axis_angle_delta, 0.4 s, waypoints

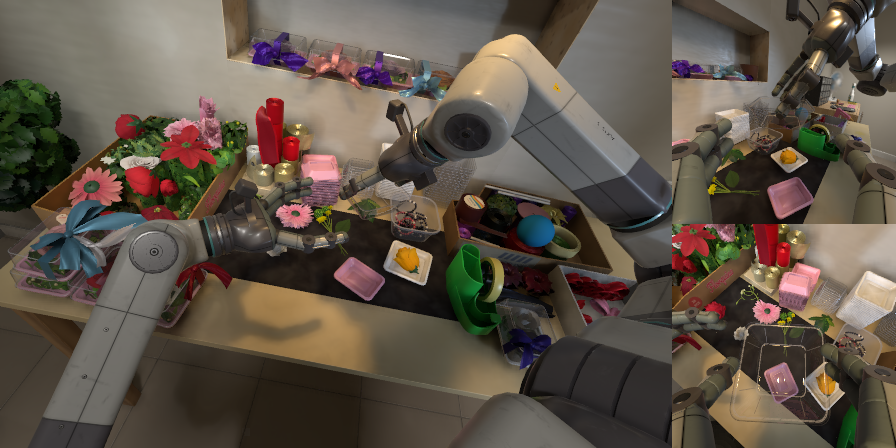R 463 -409 255, 53 -11 -84, -10 -99 6, 91, tips 0 -58 146, 12 47 147, -12 53 147. L 476 -306 227, -18 -98 -1, -98 18 3, 113, tips 0 66 146, 12 -64 147, -12 -64 147. Camera 190 -57 582, 50 -50 -71, -60 -79 14

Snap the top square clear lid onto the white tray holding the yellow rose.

right position: 0.0 0.9 0.1; rotation: 0.40 -0.22 0.89 1.1; gripper: 7.6; thumb: 0.0 0.3 0.0; index: 0.0 0.0 0.0; middle: 0.0 -0.4 0.0
left position: -0.2 -0.7 -0.2; rotation: -0.69 0.72 -0.01 0.5; gripper: 11.3; thumb: 0.0 -0.1 0.0; index: 0.0 -0.1 0.0; middle: 0.0 -0.1 0.0
